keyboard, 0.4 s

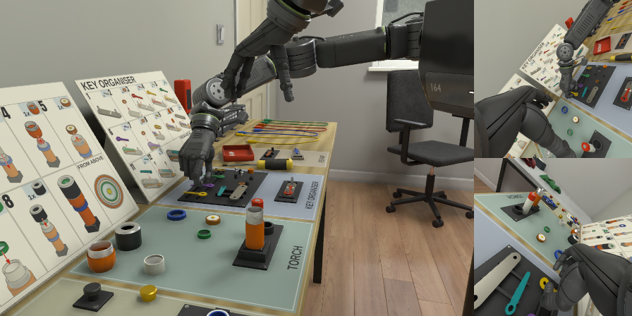R -75 270 760, 1 100 0, -30 0 -95, 14, tips 14 21 90, 14 58 92, 6 37 62, -9 33 56, -18 33 50. L 39 65 611, 0 100 0, 80 0 -59, 81, tips 13 10 103, 18 -89 104, 3 -90 105, -11 -90 102, -24 -88 86. Base. Camera 307, 0 27 96, 100 1 0

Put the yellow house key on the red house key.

R> a1 f5 q1
